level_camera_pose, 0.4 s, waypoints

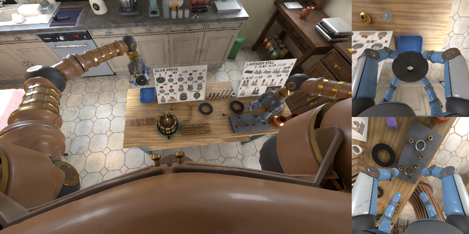R 563 727 380, -1 100 0, -27 0 -96, 90, tips 0 -55 179, 55 0 179, 0 54 179, -54 0 179. L -261 722 652, 0 100 -1, -63 -1 -77, 95, tips 0 57 178, 57 1 178, 0 -57 178, -57 0 178. Base. Camera 1742, 0 91 42, 100 0 0
R641682345499600500473500404090t500500500i500500500m500500500r500500500 L435680413500600499437499423095t500500500i500500500m500500500r500500500 B500500500

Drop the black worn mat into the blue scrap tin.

R640681345500600500473500404090i499500501m500501500 L435705413500600500438500422080t500486496i480500495m500520495r520500495
